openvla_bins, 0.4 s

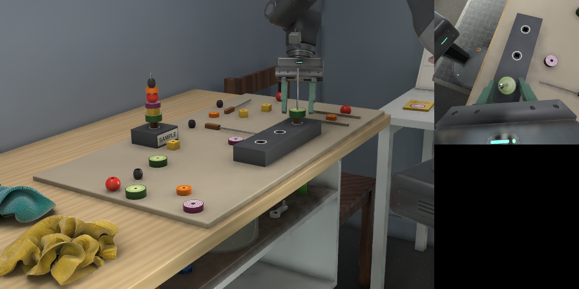R 191 -86 1466, -8 98 -19, -98 -4 20, 51. Base. Camera 461, -3 -95 -31

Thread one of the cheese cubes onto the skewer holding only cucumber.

129 108 149 128 131 129 119 128 128 128
